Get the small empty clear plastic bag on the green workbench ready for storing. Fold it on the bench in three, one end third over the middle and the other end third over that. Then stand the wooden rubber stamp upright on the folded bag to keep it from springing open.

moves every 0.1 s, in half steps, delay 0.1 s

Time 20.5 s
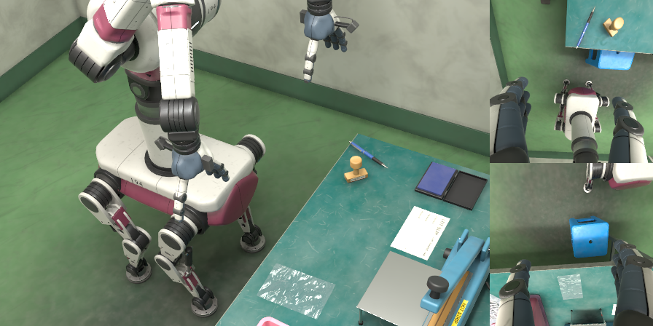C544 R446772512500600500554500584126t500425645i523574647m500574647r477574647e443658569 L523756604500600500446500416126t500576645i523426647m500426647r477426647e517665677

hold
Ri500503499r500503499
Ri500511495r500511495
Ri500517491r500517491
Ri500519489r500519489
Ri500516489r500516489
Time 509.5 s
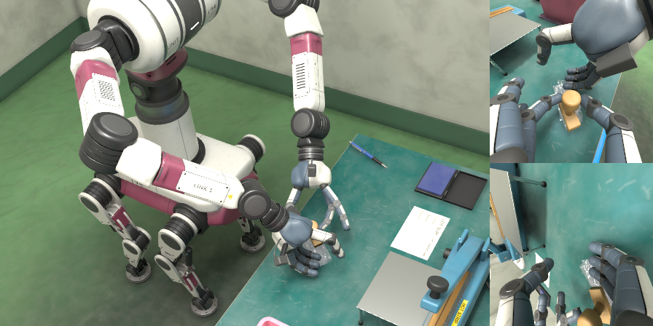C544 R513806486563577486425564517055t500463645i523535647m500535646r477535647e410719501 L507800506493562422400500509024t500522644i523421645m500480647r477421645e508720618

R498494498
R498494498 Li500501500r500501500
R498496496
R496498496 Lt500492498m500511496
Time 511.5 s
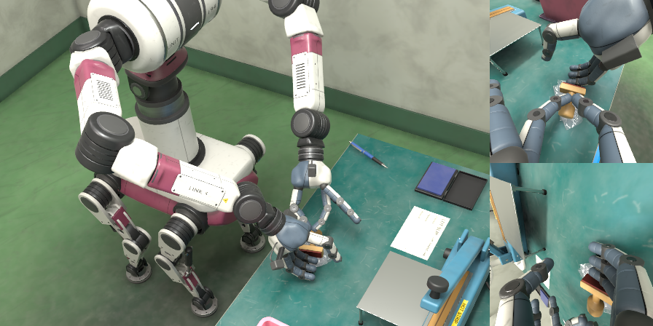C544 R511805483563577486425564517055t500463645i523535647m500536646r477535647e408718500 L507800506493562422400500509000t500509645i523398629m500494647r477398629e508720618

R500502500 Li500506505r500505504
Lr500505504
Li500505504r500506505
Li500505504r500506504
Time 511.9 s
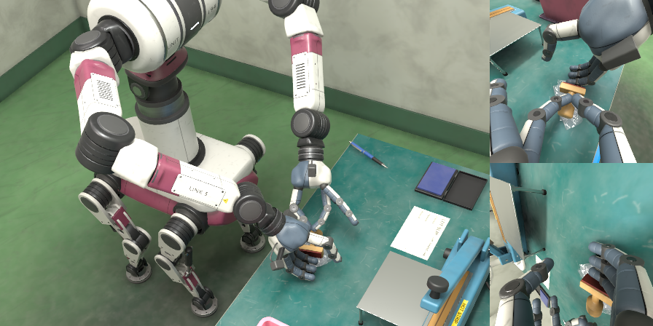C544 R511805483563577486425564517055t500463645i523535647m500536646r477535647e408718500 L507800506493562422400500509000t500509645i523404634m500495647r477403634e508720618

Li500505503r500504503
Li500503502
Lt500497499m500506498r500502501
Lr500502501
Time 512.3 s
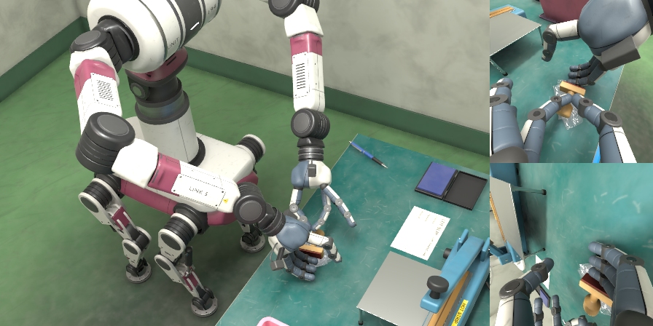C544 R511806483563577486425564517055t500463645i523535647m500536646r477535647e408718500 L507800506493562422400500509000t500509645i523409638m500495647r477407637e508720618

Lt500498499
Lm500505498
hold
hold
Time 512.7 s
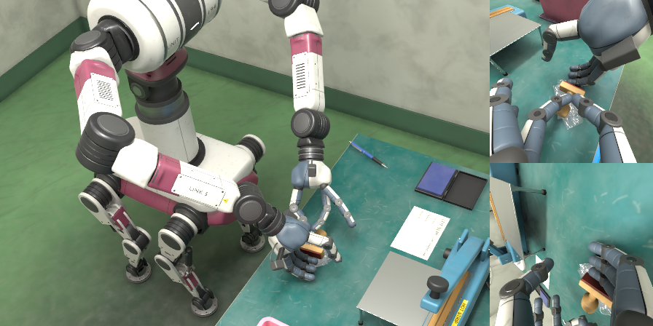C544 R511806483563577486425564517055t500463645i523535647m500536646r477535647e408718500 L507800506493562422400500509000t500509645i523409638m500495647r477409638e508720618

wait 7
Lm500504498
hold
hold
hold
Lt500498498
hold
hold
Lt500498499
hold
Lt500499499m500502498r500499500
L502498504500504500500t500507500i500496497m500493500r500496497
L505498508498508500500t500518501i500491494m500479501r500491494
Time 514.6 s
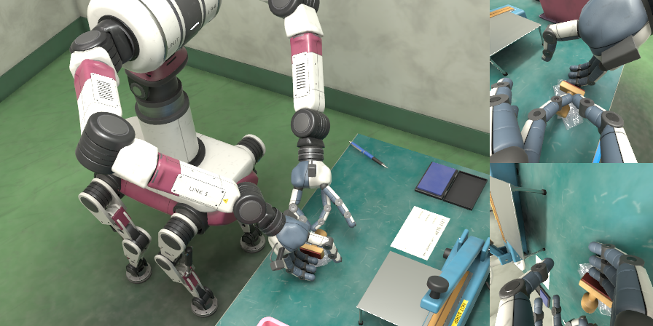C544 R511806483563577486425564517055t500463645i523535647m500536646r477535647e408718500 L507800506493562422400500509000t500510644i523409638m500495646r477409638e508720618

L509496515496514502500t500523501i500489492m500473501r500490492
L512496519496518502500
L512496519496520500500m500489500r500496496
L513500517494520497500
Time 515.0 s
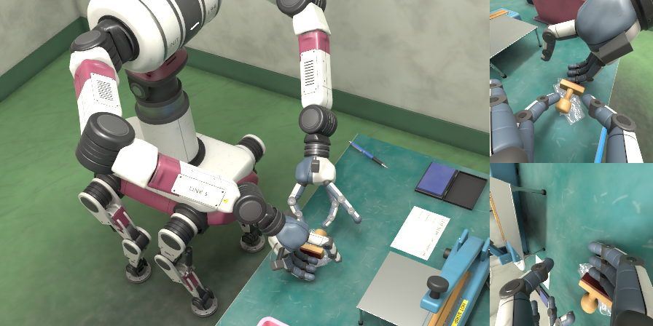C544 R511806483563577486425564517055t500463645i523535647m500536646r477535647e408718500 L509799509485560421402500518039t500529645i523398630m500472647r477399631e514723623

L513506517494520497500i500498498
L517510515492520495500
L517512513490520495500t500499500m500501500
L517516513491518493500
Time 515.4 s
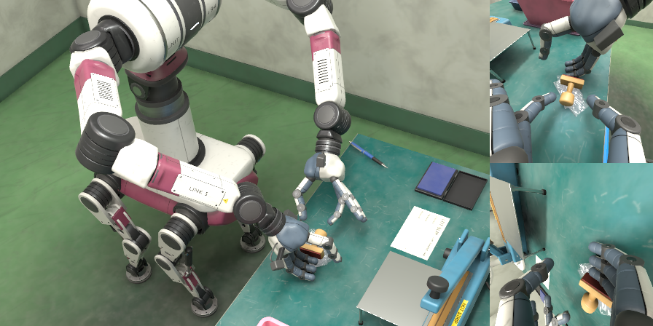C544 R511806483563577486425564517055t500463645i523535647m500536646r477535647e408718500 L512800513475557422405504532048t500534645i523399631m500468647r477398629e519730629

L517516511493518493500
L515514511493516493500
L509512509494512496500
L505508506496508498500
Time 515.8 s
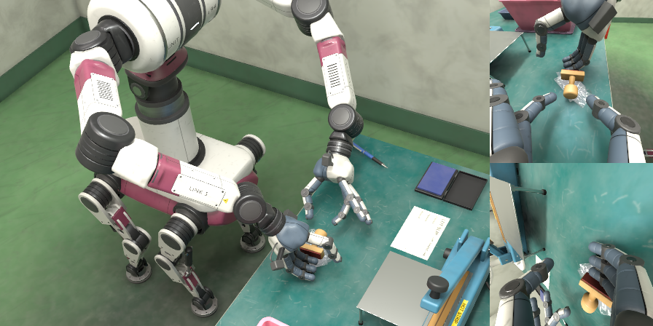C544 R511806483563577486425564517055t500463645i523535647m500536646r477535647e408718500 L515803515468554422411511544046t500533645i523399631m500469647r477398629e520738632

L502502502498504500500
hold
L500500500
hold
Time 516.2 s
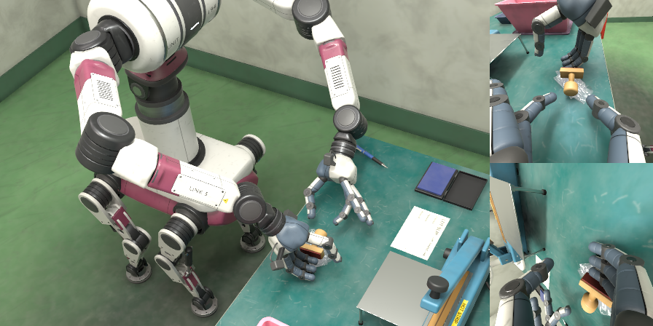C544 R511805483563577486425564517055t500463645i523535647m500536646r477535647e408718500 L516803516465553422413512547046t500533645i523399631m500469647r477398629e520740632

L500502498t500499500m500501500
L496504496
L495506492
L493508485
L492512481
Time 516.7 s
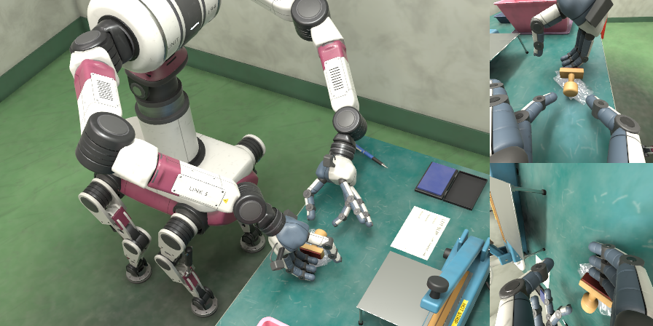C544 R511806483563577486425564517055t500463645i523535647m500536646r477535647e408718500 L515804515465553422413512547045t500532645i523399631m500470647r477398629e519741631

L492512481
L491512483
L493510485
L495508488
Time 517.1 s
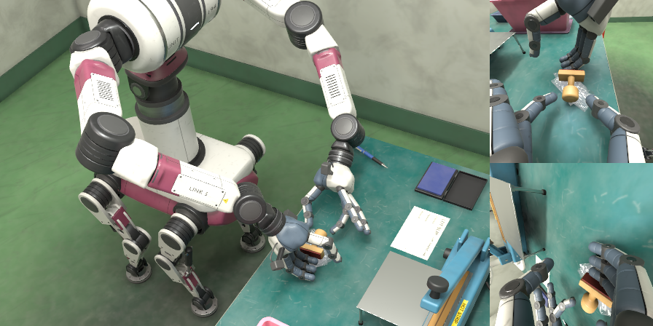C544 R511806483563577486425564517055t500463645i523535647m500536646r477535647e408718500 L513807511465553423413512547045t500532645i523399631m500470647r477398629e514744627

L495508490
L497506490
L497504492
L499504494
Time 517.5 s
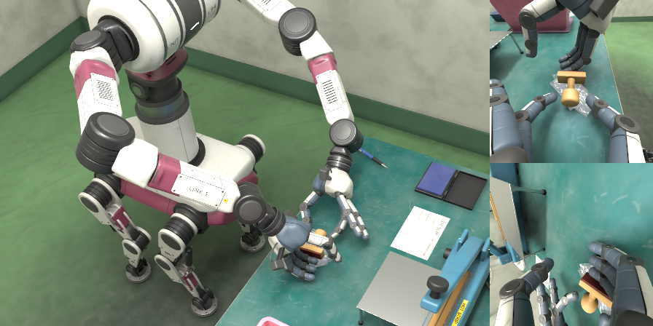C544 R511806483563577486425564517055t500463645i523535647m500536646r477535647e408718500 L512808509465553422413512547045t500532645i523399631m500470647r477398629e510747624

hold
hold
L500500500
Lt500498500i500498498m500503500
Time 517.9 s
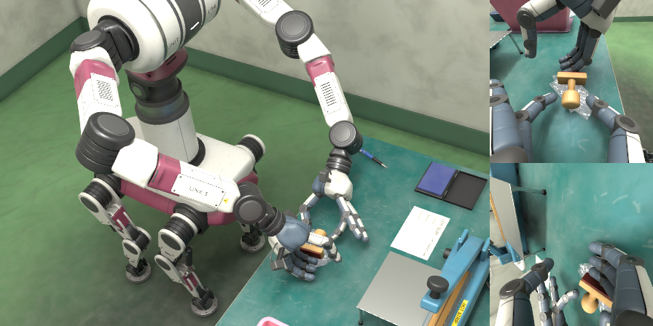C544 R511806483563577486425564517055t500463645i523535647m500536646r477535647e408718500 L512809508465553422413512547045t500532645i523399631m500470647r477398629e508747623

Lt500495500m500506500
Lt500495500
Lt500495500i500498498m500506500
Lt500494500m500506500
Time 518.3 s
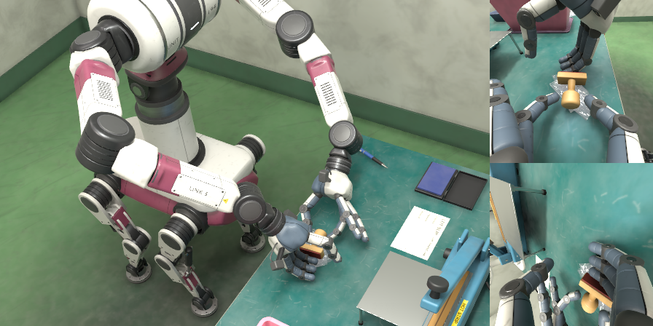C544 R511806483563577486425564517055t500463645i523535647m500536646r477535647e408718500 L512809508465553422413512547037t500529645i523399631m500474647r477398629e508747623

Lt500494500m500506500
Lt500494500m500503500
Lt500497499m500504499
Lt500494498i500499499m500510497r500501502
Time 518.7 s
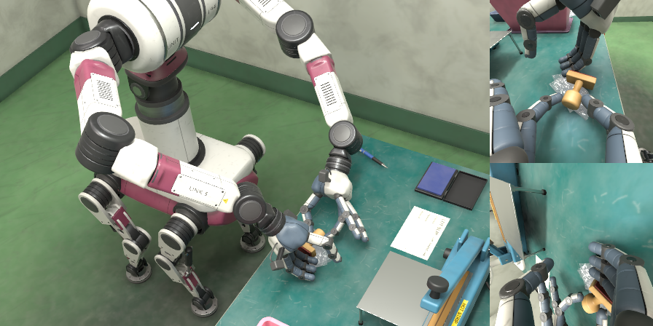C544 R511805483563577486425564517055t500463645i523535647m500536646r477535647e408718500 L512809508465553422413512547028t500524646i523400631m500479648r477398629e508747623

Lt500492498i500503503m500513496r500504504
Lt500495498i500505504m500508497r500506505
Lm500507498r500506505
Lr500506505
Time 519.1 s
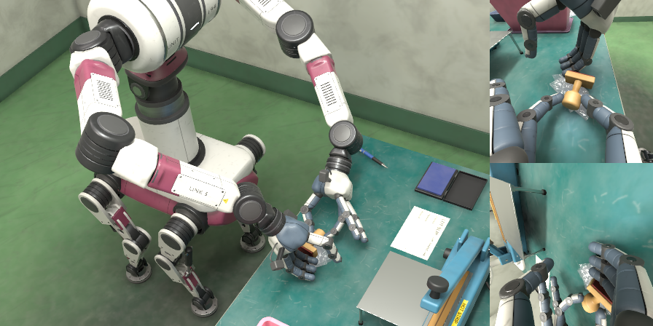C544 R511806483563577486425564517055t500463645i523535647m500536646r477535647e408718500 L512809508465553422413512547025t500524645i523403634m500481647r477401632e508747623

Lt500495499i500503502r500506505
hold
Li500503502r500501501
Li500503502r500498499
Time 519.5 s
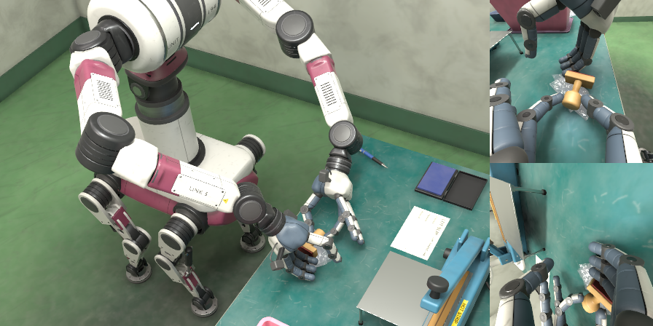C544 R511806483563577486425564517055t500463645i523535647m500536646r477535647e408718500 L512809508465553422413512547025t500524645i523407637m500481647r477407637e508747623

L500498500
L500494502
L500492502
L500490502
L500490502
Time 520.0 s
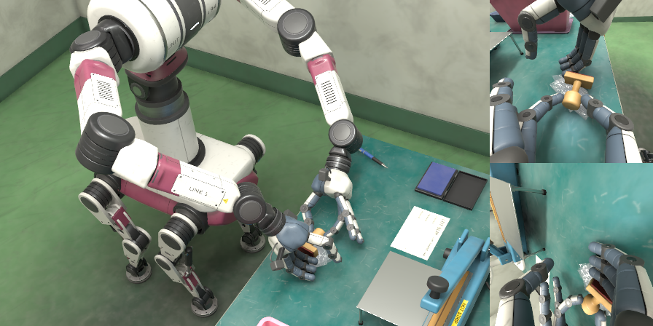C544 R511806483563577486425564517055t500463645i523535647m500536646r477535647e408718500 L512808509465553422413512547025t500524645i523409639m500481647r477407637e509746624

L499490506t500496499i500502501m500505498
L499492508t500496499m500504499
L497494510
L497494512t500501501i500495497m500497502r500495496
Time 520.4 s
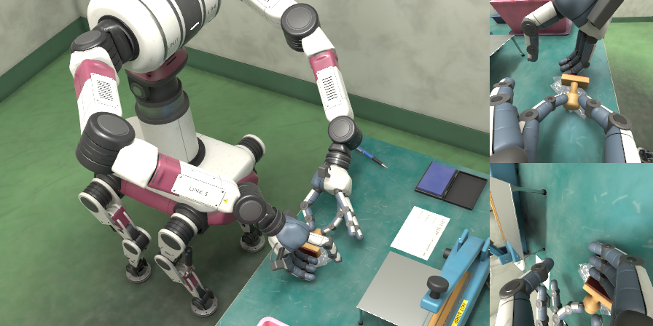C544 R511806483563577486425564517055t500463645i523535647m500536646r477535647e408718500 L512806510465553422413512547013t500519644i523411640m500488645r477407637e512744625

L497494514t500497501i500486489m500501502r500490492
L497494514i500487490
L497496514t500496500m500504500
L497496510t500495500m500505500
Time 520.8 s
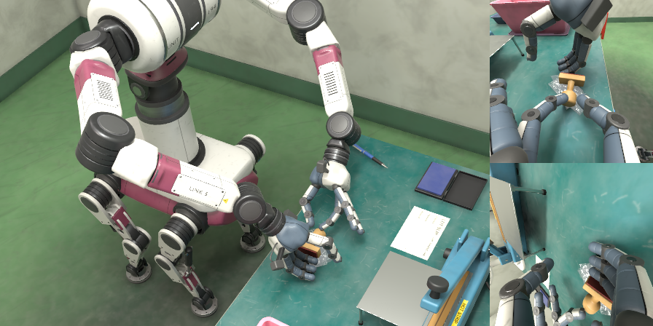C544 R511806483563577486425564517055t500463645i523535647m500536646r477535647e408718500 L511805512466553422413512547011t500517645i523401632m500488647r477401632e516741629

Lt500495500m500505500
Lm500505500
L500500500t500501500m500495500
Lt500511500m500485500
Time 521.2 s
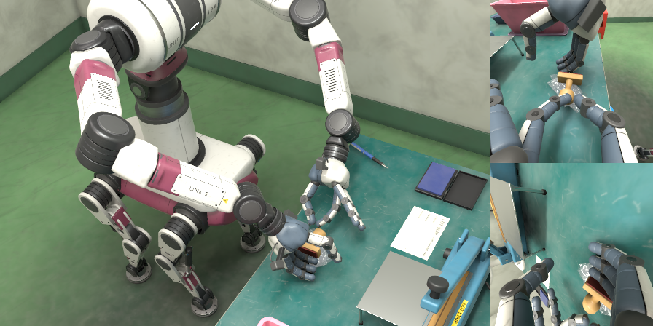C544 R511806483563577486425564517055t500463645i523535647m500536646r477535647e408718500 L511804514465553422413512547001t500512645i523398629m500494647r477399630e518740630

Lt500519500m500477500
Lt500517500
hold
Lt500506500
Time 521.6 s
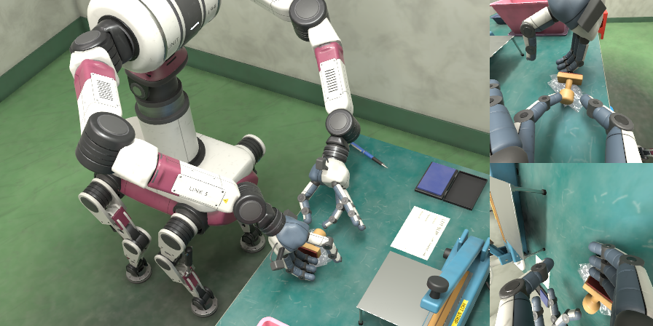C544 R511806483563577486425564517055t500463645i523535647m500536646r477535647e408718500 L511804514465553422413512547033t500526645i523398629m500475647r477399630e518740630

Lm500498500
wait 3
L502502500t500498500m500503500
L504504500500504500500t500494499i500502502m500508498r500501500
L508508499498506498500t500497499i500501500m500504499r500499499
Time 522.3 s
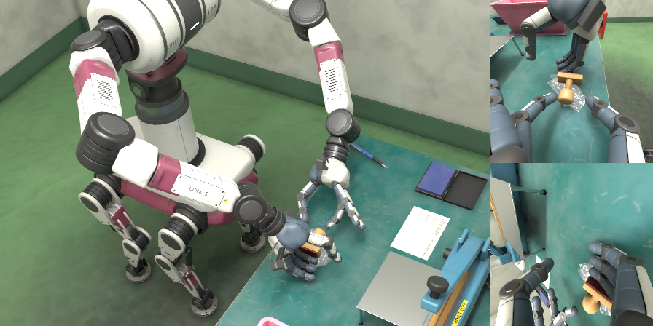C544 R511805483563577486425564517055t500463645i523535647m500536646r477535647e408718500 L511804514465553422413512547043t500531645i523398629m500471647r477399630e518740630

L512510497498508498500t500499500i500500499m500499500r500497498
L512510497500508498500t500502500i500499499
L508508497500506498500r500498498
L503506494
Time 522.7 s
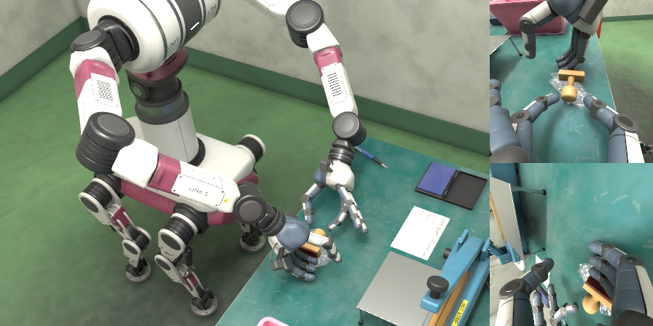C544 R511806483563577486425564517055t500463645i523535647m500536646r477535647e408718500 L513806513462553424416513552037t500528645i523398629m500473646r477398630e515744628

L499506494
L497508492
L497506492
L497506492
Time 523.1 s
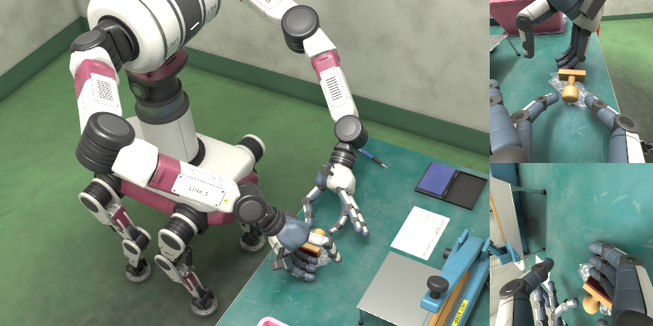C544 R511805483563577486425564517055t500463645i523535647m500536646r477535647e408718500 L513807512461553425416514553040t500530645i523398629m500473646r477398629e511746625

L497506492
L495506492
L495504492
L497504494
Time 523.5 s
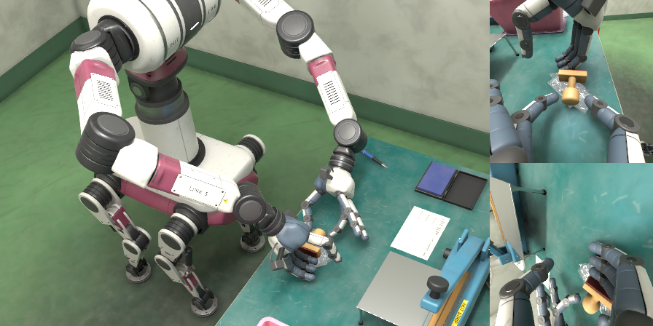C544 R511806483563577486425564517055t500463645i523535647m500536646r477535647e408718500 L512809510461553424416514553040t500530645i523398629m500473646r477398629e508748623

hold
L500502498
hold
hold
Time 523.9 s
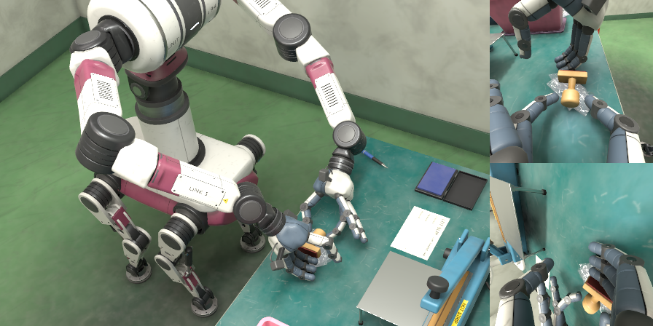C544 R511806483563577486425564517055t500463645i523535647m500536646r477535647e408718500 L512809509461553424416514553040t500530645i523398629m500473646r477398629e506749621

hold
Lt500496500m500504500
hold
Lt500496500m500504500
Lt500496500m500504500
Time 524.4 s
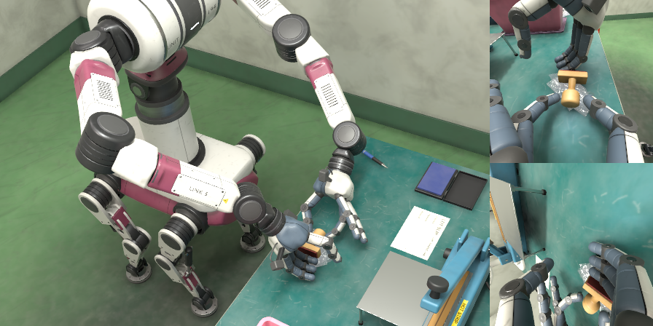C544 R511806483563577486425564517055t500463645i523535647m500536646r477535647e408718500 L512809509461553424416514553034t500527645i523398629m500476646r477398629e506749621

Lt500496500m500504500
Lt500496500m500504500
Lt500496500m500504500
Lt500499500m500499500
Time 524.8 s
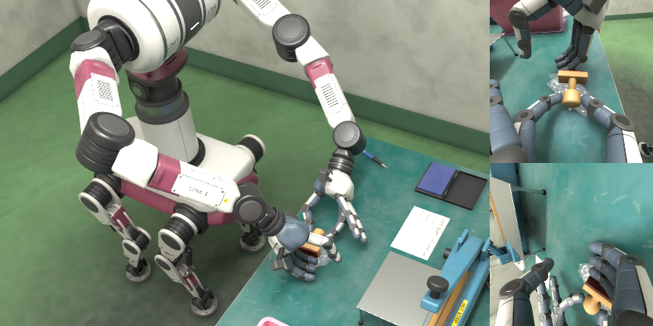C544 R511806483563577486425564517055t500463645i523535647m500536646r477535647e408718500 L512809509461553424416514553026t500523645i523398629m500479646r477398629e506749621

Lt500495498i500502501m500509497r500502502
Lt500489496i500506505m500519493r500506505
Lt500484494i500506505m500526489
Li500506505m500524490r500506505
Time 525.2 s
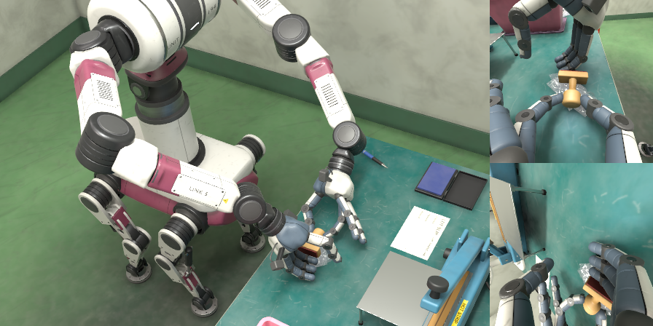C544 R511806483563577486425564517055t500463645i523535647m500536646r477535647e408718500 L512809509461553424416514553023t500522644i523401632m500481646r477401632e506749621

Lt500484494i500506505r500506505
Li500507505r500507505
Li500507504r500507505
Li500507504
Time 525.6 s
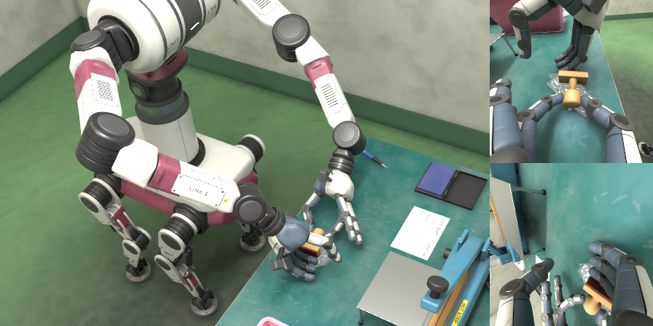C544 R511806483563577486425564517055t500463645i523535647m500536646r477535647e408718500 L512809509461553424416514553022t500522644i523409638m500482646r477409638e506749621

Li500507504r500505503
Li500507504r500503502
Li500507504r500503502
L500498500
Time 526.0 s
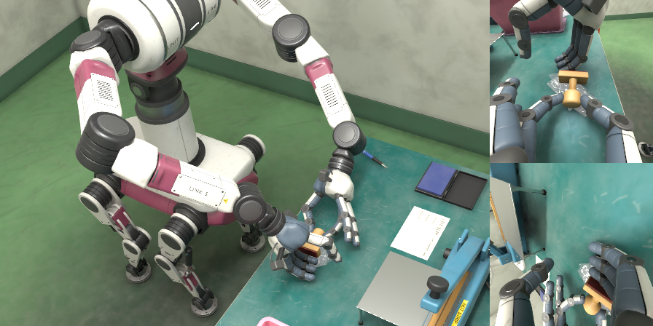C544 R511806483563577486425564517055t500463645i523535647m500536646r477535647e408718500 L512809509461553424416514553022t500522644i523417643m500482646r477413641e506749621

L500496500
L500496500i500502501r500499499
L500496500
L500496500r500500499
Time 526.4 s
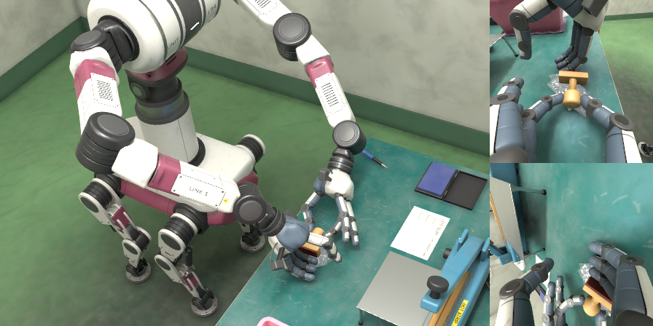C544 R511806483563577486425564517055t500463645i523535647m500536646r477535647e408718500 L512809509461553424416514553022t500522644i523421645m500482646r477414642e506748622

L500496502i500501500r500502501
L502496502r500504502
Lr500505503
hold
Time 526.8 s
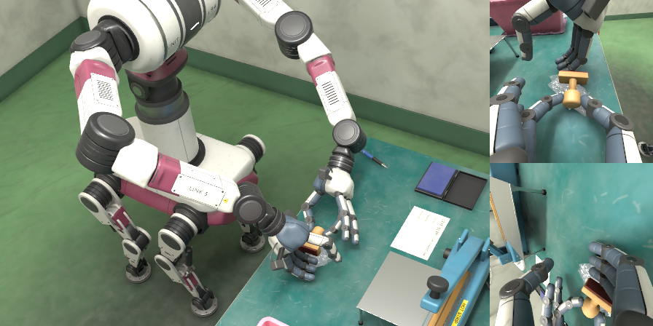C544 R511805483563577486425564517055t500463645i523535647m500536646r477535647e408718500 L512808510461553424416514553022t500522644i523422645m500482646r477417643e508747622

L498500500
hold
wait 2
L500498500
L502496500
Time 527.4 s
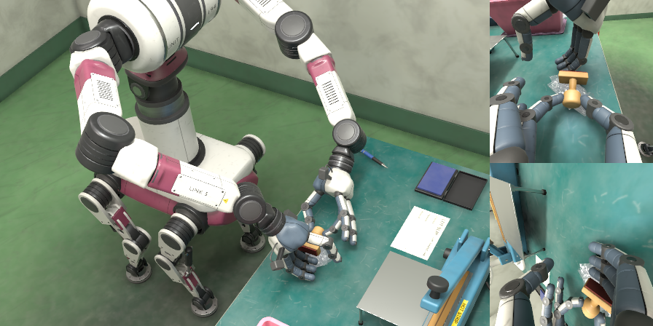C544 R511806483563577486425564517055t500463645i523535647m500536646r477535647e408718500 L512808510461553424416514553022t500522644i523422645m500482646r477420645e508747622

L502496502
L502496502
L500496502
L500494500
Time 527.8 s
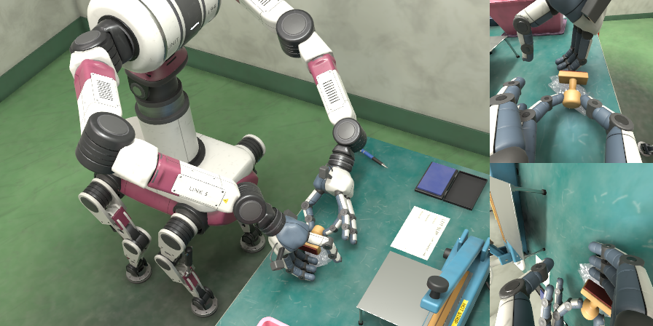C544 R511806483563577486425564517055t500463645i523535647m500536646r477535647e408718500 L512807510461553424416514553022t500522644i523422645m500482646r477420645e509747623

L500494500
L502494500
L502496502
hold
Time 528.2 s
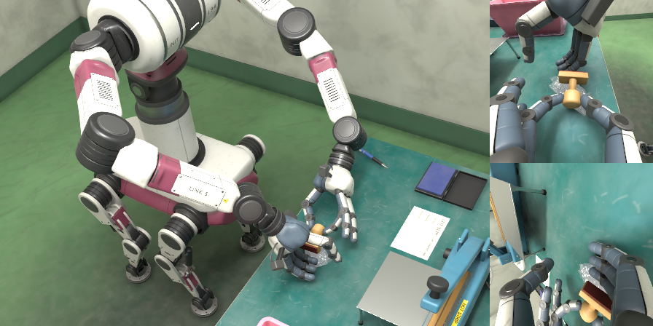C544 R511806483563577486425564517055t500463645i523535647m500536646r477535647e408718500 L512806510461553424416514553022t500522644i523422645m500482646r477420645e510746623

L500498500
hold
hold
hold
